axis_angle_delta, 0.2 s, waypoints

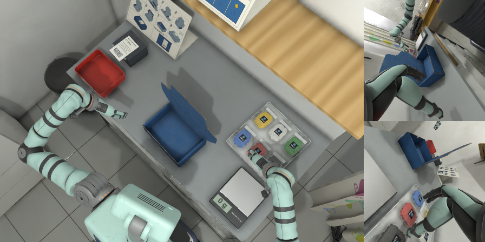R 589 -122 112, 31 0 -95, 7 100 3, 72, tips 12 -2 105, 18 83 106, 4 81 105. L 340 431 162, 35 9 -93, -31 95 -2, 76, tips 12 5 105, 18 -84 106, 3 -84 105. Base. Camera 195 -138 1511, 21 24 -95, 69 -73 -3

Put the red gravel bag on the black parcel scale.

right position: 3.4 2.4 -3.1; rotation: -0.01 0.78 -0.63 2.4; gripper: 7.3; thumb: 0.0 -0.2 0.0; index: 0.0 -0.1 0.0; middle: 0.0 0.0 0.0
left position: 0.0 0.0 0.0; rotation: -0.68 0.66 -0.32 0.1; gripper: 7.6; thumb: 0.0 0.0 0.0; middle: 0.0 0.0 0.0
base: 0.0 0.0 0.0
